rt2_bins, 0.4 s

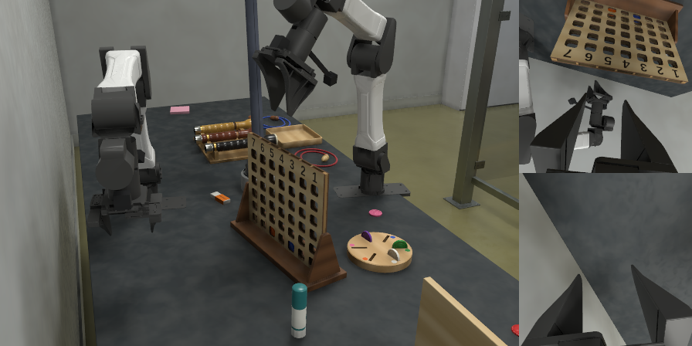R 398 -295 118, 1 -1 -100, -4 100 -1, 75. L 285 18 309, 29 -53 -80, 90 43 5, 55. Camera 1309 -155 610, -91 11 -39, 12 99 -1

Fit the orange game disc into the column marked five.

0 128 128 128 128 128 128 0 128 129 127 128 128 128 69
